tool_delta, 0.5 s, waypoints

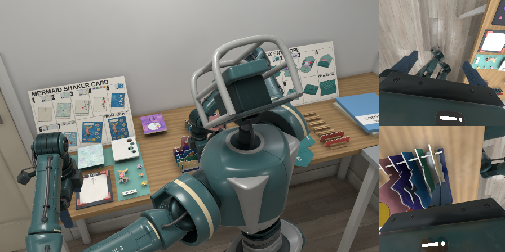R 7 958 1059, 0 100 0, 29 0 -96, 1. L -342 705 610, 0 100 0, -9 -1 100, 110. Base. Camera 1005, -2 60 80, 100 4 0

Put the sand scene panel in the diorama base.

R500500506500500500499 L500500500 B500500500
